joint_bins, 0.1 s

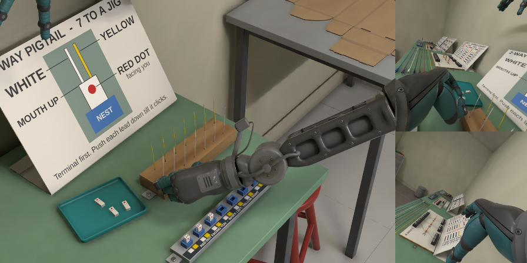R joints 9 7 -26 129 -8 -75 19, 517 -79 404, 40 8 -91, 90 16 41, 96, tips 15 -12 123, 21 106 124, 4 106 125, -13 107 122. L joints -19 32 -34 94 -18 8 91, 345 83 77, 14 -80 -58, -99 -7 -15, 0, tips 17 -34 107, 19 -54 108, 7 -45 63, -10 -43 56. Torso joints 543. Base. Camera 830 818 941, -47 -61 -64, -79 62 -1

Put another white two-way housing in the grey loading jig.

128 128 128 128 128 128 128 255 128 128 128 128 128 128 128 128 128 128 128 128 122 126 135 118 137 153 131 0 128 128 128 128 128 128 128 128 128 128 128 128 128 128 128 128
